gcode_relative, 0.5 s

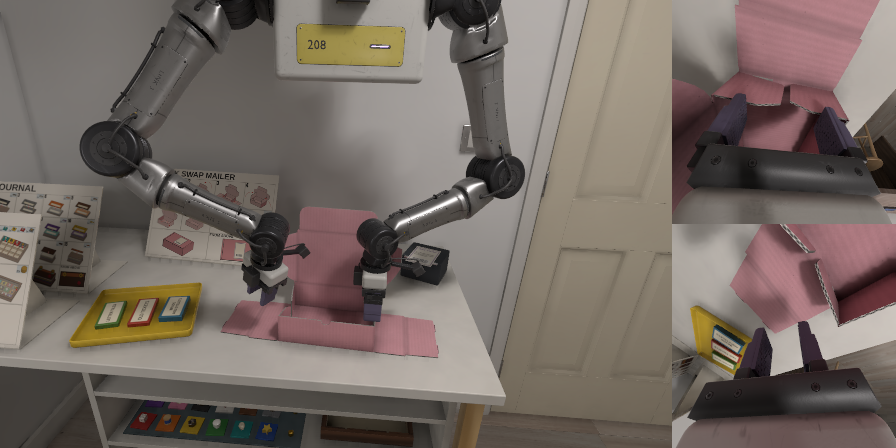R 136 -189 909, -25 -18 -95, 63 72 -30, 35. L 137 73 879, -3 1 -100, 99 -16 -3, 84. Base. Camera 911 -59 1401, -92 5 -38, 4 100 3

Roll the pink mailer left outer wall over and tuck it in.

T1 G91 G1 X-50.9 Y-102.3 Z-47.9 A2.5 B-5.0 C29.2 S35.0
T2 G91 G1 X0.0 Y0.0 Z0.0 A0.0 B0.0 C0.0 S84.8
